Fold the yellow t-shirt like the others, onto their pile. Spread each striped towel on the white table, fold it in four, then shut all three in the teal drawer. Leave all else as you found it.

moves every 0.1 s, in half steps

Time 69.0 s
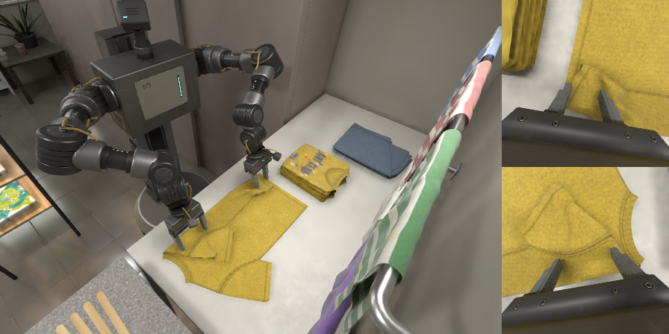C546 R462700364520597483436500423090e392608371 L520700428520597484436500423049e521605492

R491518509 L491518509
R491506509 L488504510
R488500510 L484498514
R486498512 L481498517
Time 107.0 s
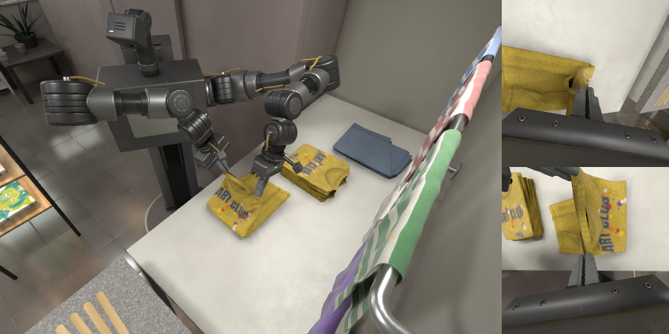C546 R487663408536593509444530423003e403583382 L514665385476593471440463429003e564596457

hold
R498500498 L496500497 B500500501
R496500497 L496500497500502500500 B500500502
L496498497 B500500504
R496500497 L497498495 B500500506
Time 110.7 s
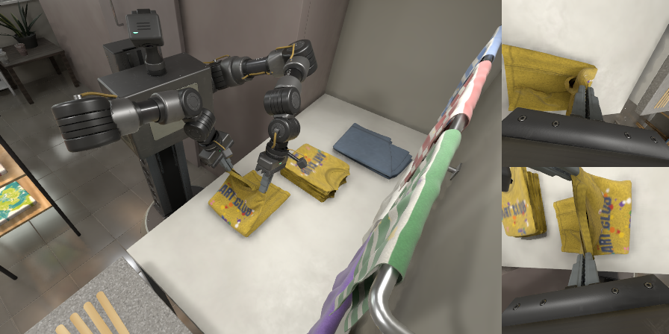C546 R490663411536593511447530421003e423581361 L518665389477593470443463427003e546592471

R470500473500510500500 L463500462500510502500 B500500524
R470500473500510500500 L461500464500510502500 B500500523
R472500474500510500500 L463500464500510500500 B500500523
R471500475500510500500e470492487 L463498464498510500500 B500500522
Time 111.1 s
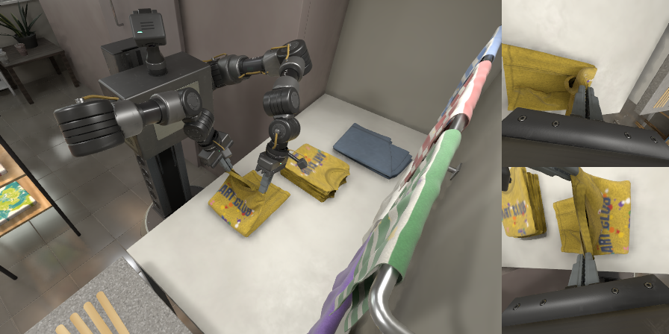C546 R490663411536593511447530421003e426581358 L518665389477593471443463427003e541592472

R473500476500510500500 L465500464498510500500 B500500521
R473500476500510500500 L465500466500510500500 B500500520
R475500476500510500500 L467500467500510500500 B500500520
R475500476500510500500 L467500467500508500500 B500500519
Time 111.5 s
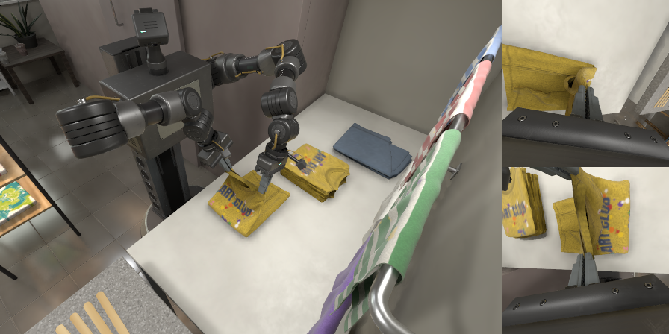C546 R489663410537592511446530421003e428580356 L517665388477593471442463427003e537592472

R475498478500508500500 L470500469498508500500 B500500518
R477498480500508502500 L470500473500508500500e470494469 B500500517
R479500481500508502500 L472498474500508500500 B500500516
R479500481500508500500 L474498474500508500500 B500500515
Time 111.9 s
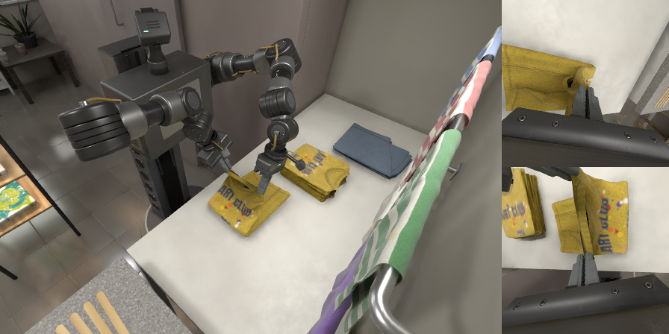C546 R489663410536593510445530422003e431579354 L516665387477593471442463427003e532592472

R481500481500506500500 L476498474498508500500 B500500514
R482500483500506500500 L477500476500506500500 B500500512
R482500485500506500500 L477500478500506500500 B500500511
R484500487500506500500 L481500481500506500500 B500500510
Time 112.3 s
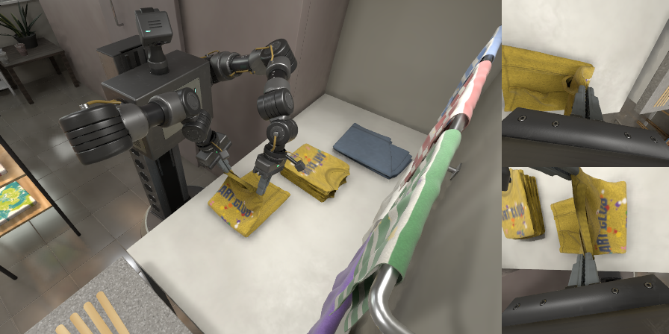C546 R488663409536593510445530422003e431580352 L516665386476593471441463428003e528592471

R486500488500506500500 L480500483 B500500509
R487500490 L484500485500504500500 B500500508
R489498490500504500500 L486500488500504500500 B500500507
R489500492 L488498488500504500500 B500500505
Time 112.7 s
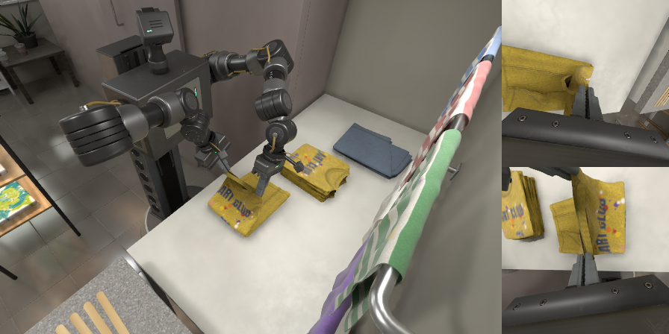C546 R487663408536593510445530422003e432580351 L515665386476593471441463428003e526593471

R491500493500504500500 L487498490500504500500 B500500503
R493500495 L489500490 B500500502
R495498495 L493500493498502500500
R496500497 L497500495
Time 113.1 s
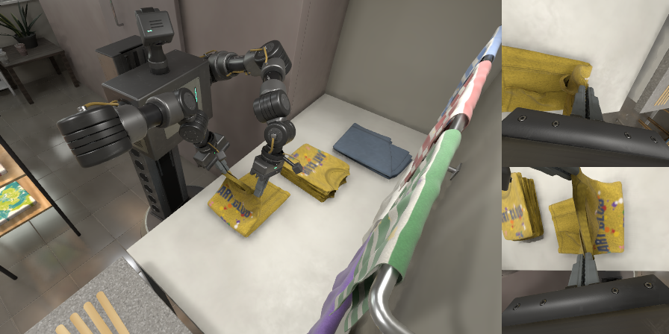C546 R486663408537593509444530423003e432580351 L514665384476593472440463429003e524593469

R498500498500502500500 L496500497
R498500498 L496500497
hold
hold
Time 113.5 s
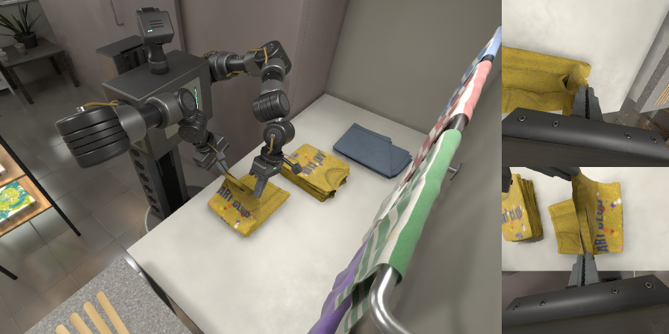C546 R486663407537593509443530424003e431580350 L513665384476593471440462430003e524593469

hold
hold
hold
R507502509498500502500 L507502509
R515506518495500503500 L516506517
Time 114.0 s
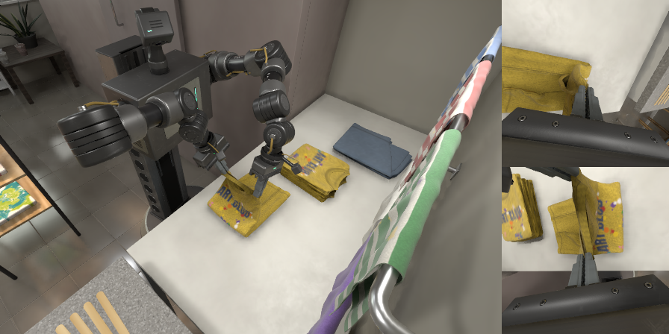C546 R487663408536593508443529423003e432579351 L513665385476593471440463430003e524593469

R526514530495502507500 L526512528
R535518538493502509500 L533518535502500502500
R537522540490502511500 L535522540
R535524540491502509500 L535524538502500502500
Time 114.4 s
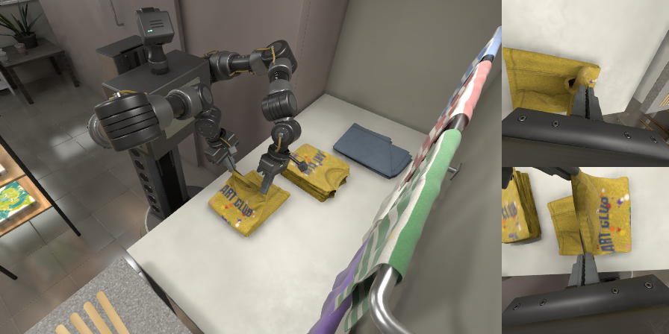C546 R493667415530595503440521423003e444578360 L520669391475593472440462429003e530594474

R533526537491502509500 L533524535
R531528537491502509500 L529526533502498500500
R529530535491502509500 L527528532
R527532532491502509500e555508563 L528532530502500502500
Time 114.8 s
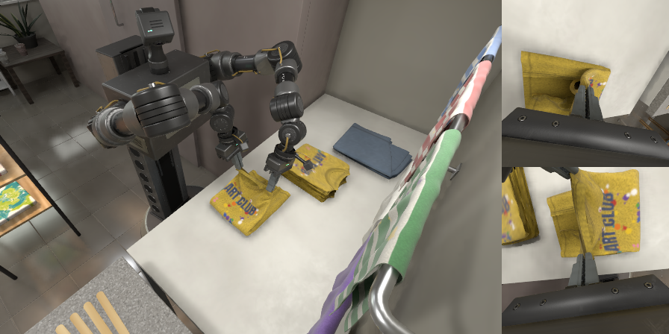C546 R499672422524597496438513422003e457579372 L525674398475593472441463428003e535597480

R528536530490502511500e555512565 L528534528
R528540530488502510500 L526536528502500502500
R526544528489504508500 L524540526502500502500
R524544528489504508500 L524542526504500503500
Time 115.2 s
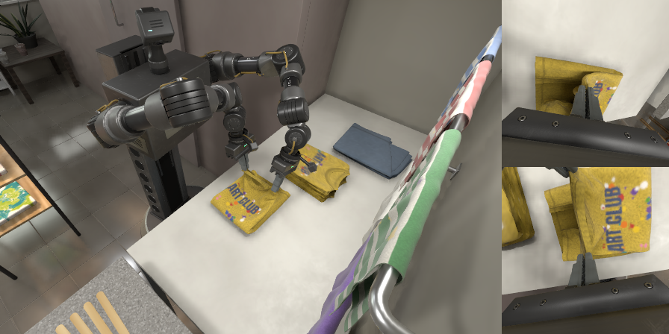C546 R504680428518598489436503423003e468582385 L530682403473593473441462428003e540601484

R523546524489504508500 L521542523
R521546523491502509500 L519544521502500502500
R519548523491502507500 L519544521
R517548521491502507500 L519546519
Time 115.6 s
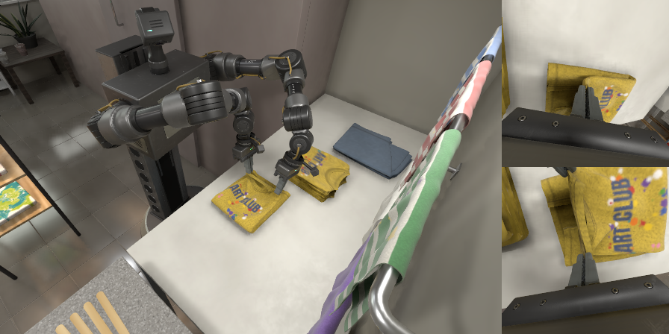C546 R508690432512598482435494425003e476589396 L534691407472593475442463428003e543606486

R514542516493502505500 L514538514
R508530511495502503500 L508528511
R503516505 L503514505
R500506502 L502506502
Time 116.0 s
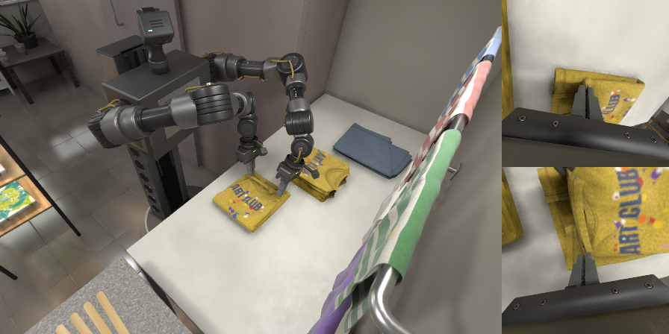C546 R510695434509597479434490425003e480594403 L536695409472592474442462428003e545610487

R500500500500500500500
L500500500
hold
R500504502 L500502500
R499510504 L504510503
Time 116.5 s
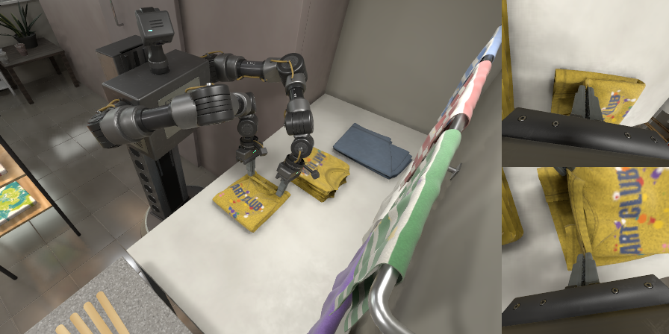C546 R510695434509597479434490425003e481595403 L536696409472593475442462428003e545610487

R499512506500500500510 L504512503500500500510
R499508504500500500506 L504508503500500500505
hold
hold
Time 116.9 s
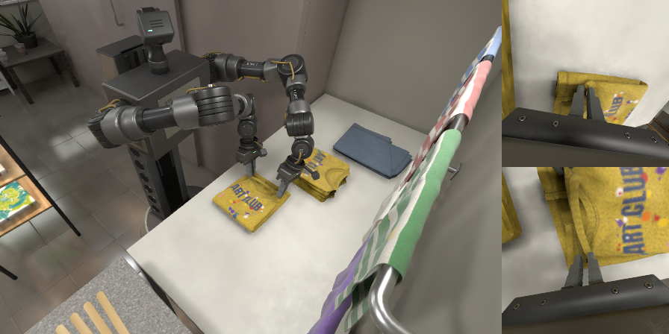C546 R510697435509597479434490425007e481596403 L537697410472593475442463428007e545611487

hold
hold
R500500500500500500508 L500500500500500500508
hold
hold
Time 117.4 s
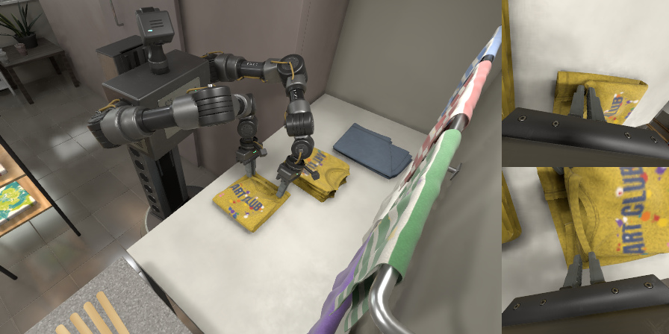C546 R510697435509597479434490425015e481596403 L537697410472593475442463428013e545611488

hold
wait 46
R503498505500500500503 L503498505500500500503
R510498512503498496500 L510498512
R517494519507498495503 L517496521500500500506
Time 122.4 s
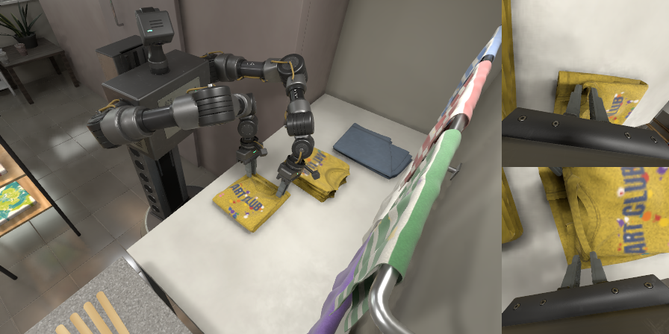C546 R511697436510597479434491425018e481596404 L537697410472593475442463428018e546611488

R520490525511498492500 L522492528
R522482526512498490503e493488493 L526480530500500500504
R522472526512496490500 L524470528
R517462521511496492503 L519460523500500498500
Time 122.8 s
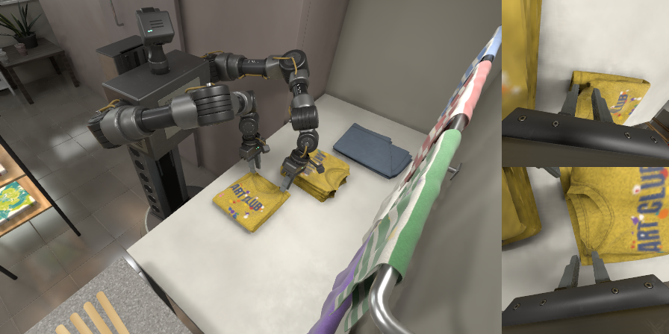C546 R515694441516598487436500424024e480594403 L542694416472593474442462428025e547609494

R510456514509496491500 L512458514503500494500
R503456505509498491500 L507456505505500493504e483456493
R500456500507498493500 L504458499508500489500
R498456498507498495504 L503456496510500487500
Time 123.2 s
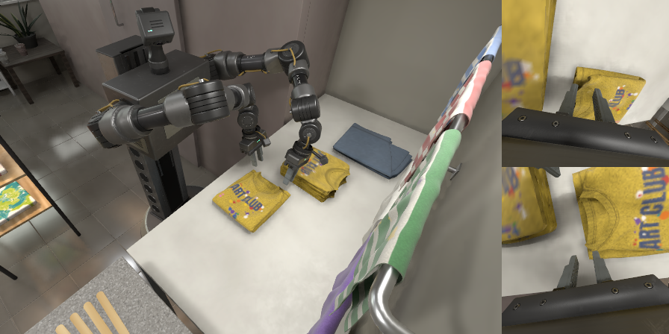C546 R516685442521597493437508423027e477589398 L544685418476594477440467427029e545601494

R496454497507498495500 L501456496510500487500
R495454493507498495500 L501452494510500487504
R491452491507498495500 L498452490510500487500
R490456488505498495503 L494456487508500489500
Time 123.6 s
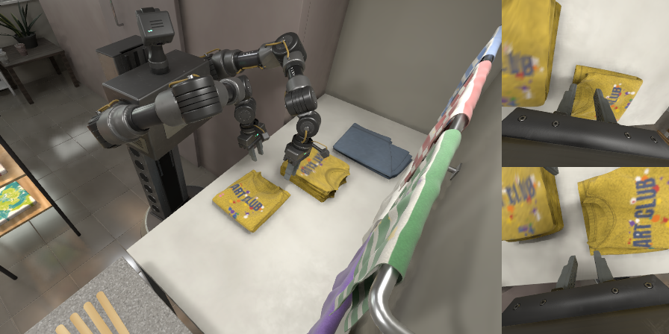C546 R515676441525597498439514422031e472584393 L544676417485597484438477425033e539593489

R490464488505500495500 L492464487505500491500
R493476491 L495476491505500495500
R496490497502500500500 L499488496
hold
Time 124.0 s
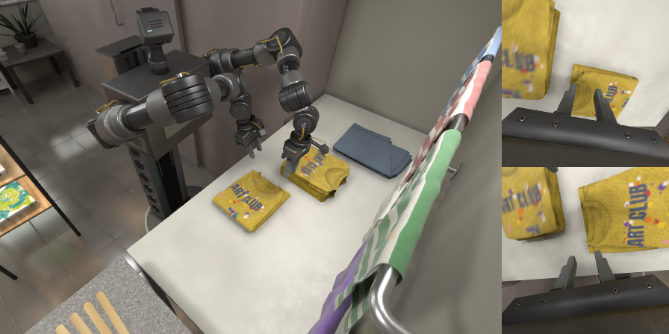C546 R514671439527596500439517423034e469581389 L543671414489598487437483424033e534589485

hold
R500500500
R496500497 L498500500500500500506
R488498486502506500500e490494488 L496500499502494498500
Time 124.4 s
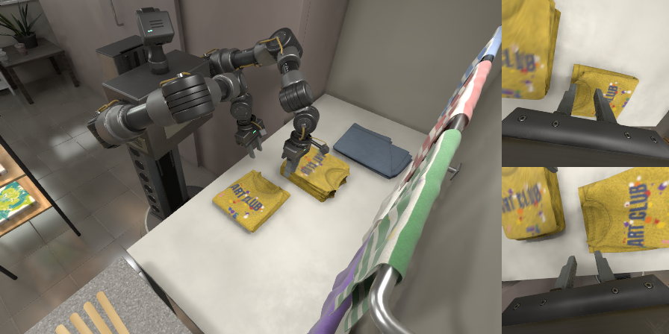C546 R514671439527596500439517422034e469581389 L543671415489598487437483424033e534589485

R476498472506516501500e480492471 L492500499504484499517
R458498453510526503500 L486502498507474497500
R446496439512534504500 L480504497509466495510
R441498433512538504500 L476504496511460496500
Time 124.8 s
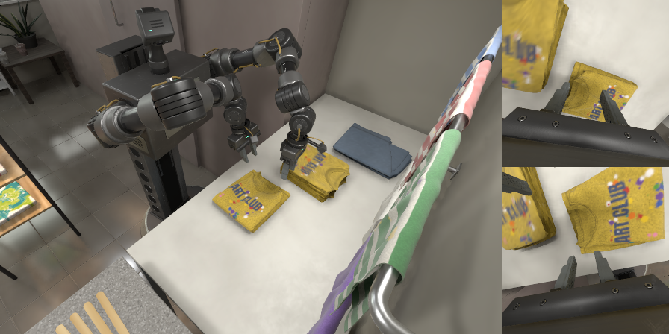C546 R507670431525597501428520434034e463580380 L541672415492599489449487415060e533589483

R443498435512540504500 L477504494511458496510
R447498435513540506500 L476506496511458496500
R449498438513540506503 L476508496511460496510
R451500438513540506500e441504437 L476508498511460496500
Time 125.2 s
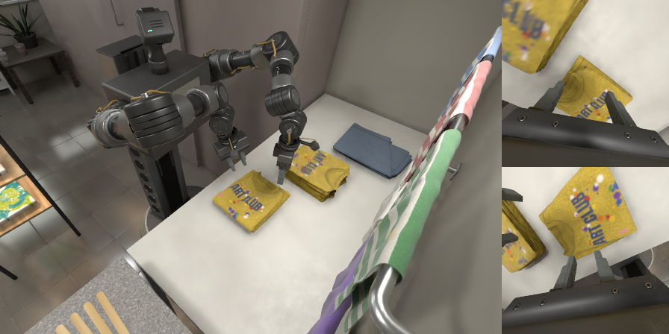C546 R497670419523597503412522457034e453582365 L537673414498600495475495403080e530590479

R452500440511538506504 L472508496511460496503
R454500441511538506500 L468510497509460497500
R456500441511536506500 L466512495504458499503
R457502439509536505500 L465516493500458500500e496510489
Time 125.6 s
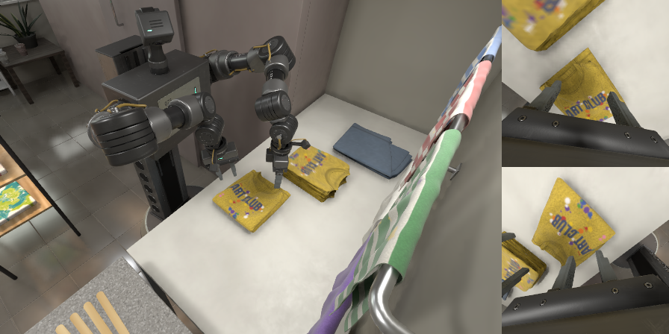C546 R488670407521598506404522483038e441583354 L531675413500600500502500400086e527592474

R459502439509536505504 L461520492500458500504e491502491
R458502441510534503500 L459524492500460500500e492506489
R460502443512534504500 L458526494500458500503e498516488
R460504443512534504500 L458528494500458502500
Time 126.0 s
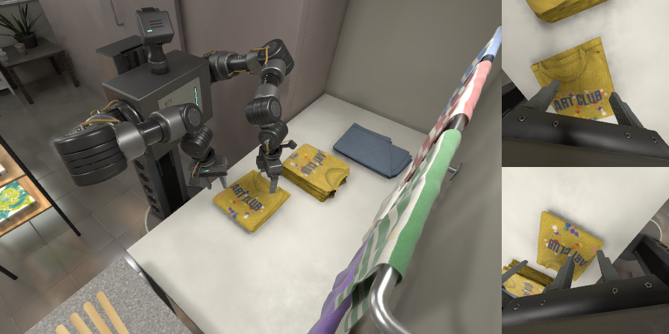C546 R479670395520598508402519508042e428587344 L523679411500600500530500405093e526594471

R464506446509536505504 L460530494500458502503
R467506453509536505500 L463534492500458500500
R470504457509536505500 L464534495500458500504e494522483
R475504464512534504500 L470534496500458500500e494520485
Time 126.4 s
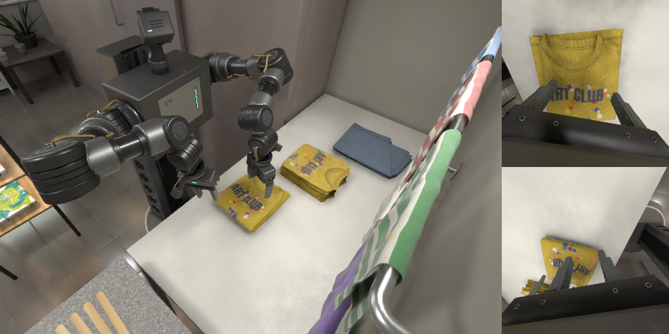C546 R473671385519598510407515532046e415592338 L515686410500600500556500417100e526599468

R480504469511534506504 L476534496500460500500
R485506476509536505500e471508492 L481538495500468500500
R491506480509538507500 L484538496500476500500
R494506487507534505500 L490534499500484500500
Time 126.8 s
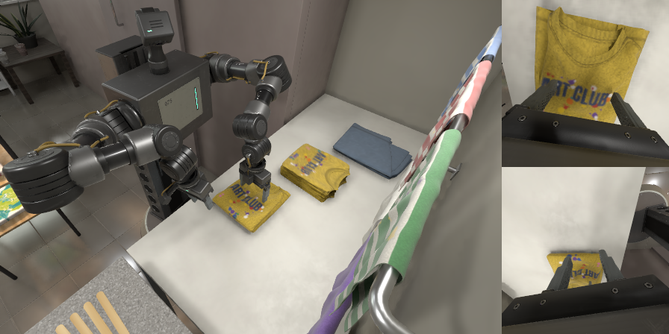C546 R470673380518598512417508555050e409594335 L511693409500600500573500432100e526604465

R497504491505524505500 L494526499500490500500
R499502496502514502500 L496518499
L500514500
L500512500
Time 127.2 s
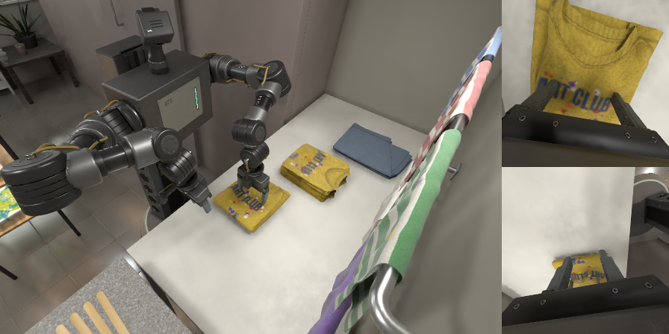C546 R469673379517598512424505565050e408595335 L511697408500600500576500435100e526607464

R500500502 L500516500
L500518500
L500516500
R500500500 L500512500
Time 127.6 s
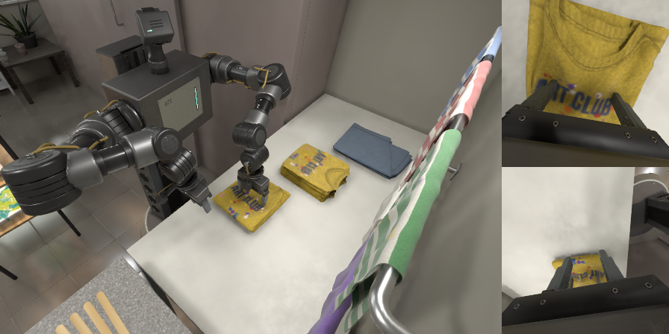C546 R469673379518598512424506565050e408595335 L511700408500600500576500435100e526610464

L500510502
hold
L500504500
hold
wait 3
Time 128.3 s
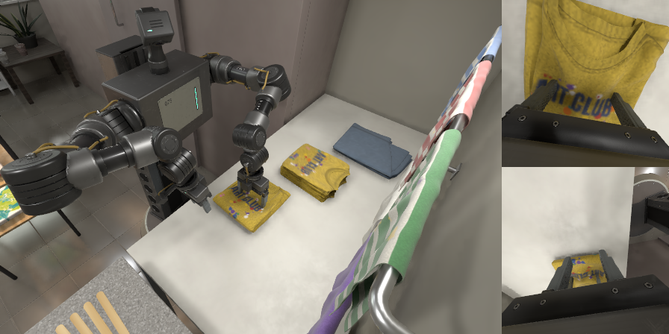C546 R469673379518598512424506564050e408595335 L511701408500600500576500435100e526611464

L500502498500506502500
L503502496500512502500
L505502493500520500500
L505502491500528500500
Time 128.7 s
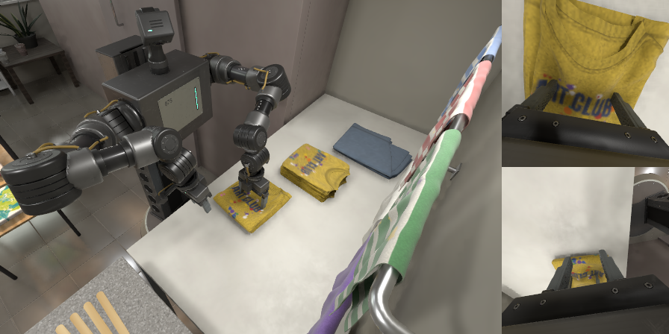C546 R469673379518598512424506564050e408595335 L511701407500600500570500429100e526610464

L504502488500532500500
L506502489500534500500
L508502489500534500500
L507502491500534500500
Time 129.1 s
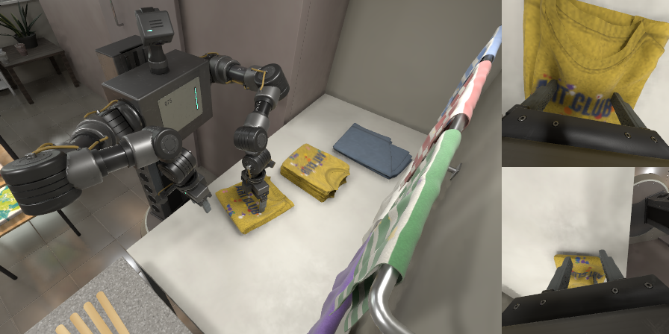C546 R469673379518598512424506565050e408595335 L512701405500600500552500415100e524609462

L507502491500534500500
L507502491500534500500
L509502491502532500500
L509502491500532500500
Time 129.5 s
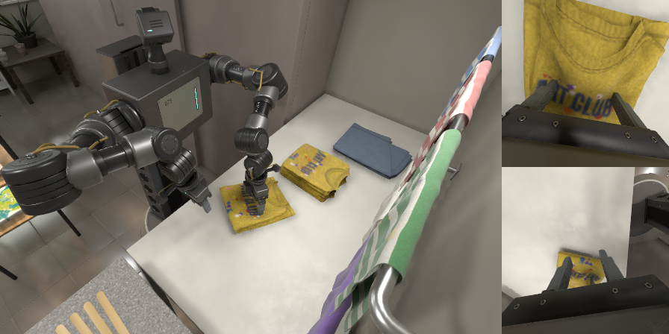C546 R469673379518598512424506564050e408595335 L514701404500600500533500406100e523608461

L509502491500534500500
L509502493500534500500
L511502494500534500500e489490494
L511502494500534500500
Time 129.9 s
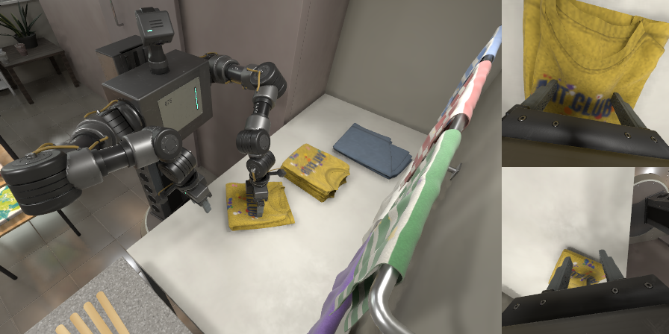C546 R469673379518598512424506564050e408595335 L516701402500600500511500401100e521607460

L511502494500534500500
L511502494500532500500
L513502496500532500500
L513502496500534500500e500506498
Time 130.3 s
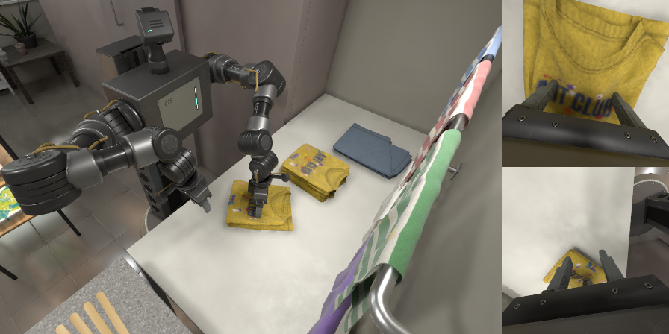C546 R469673379518598512424506564050e408595335 L518701401500600500490500401100e520606460

L515502496500534500500e500506498
L515502496500534500500e499506496
L514502498500532498500e500506498
L514502498500532498500e502510498
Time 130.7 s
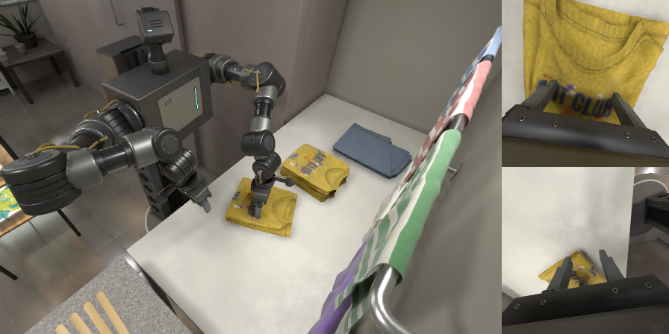C546 R469673379518598512424506565050e408595335 L520701400500600499468499405100e520607459

L516502498502534500500
L518502499502534500500
L516502500500534500500e500504498
L516502500500532500500e504508501
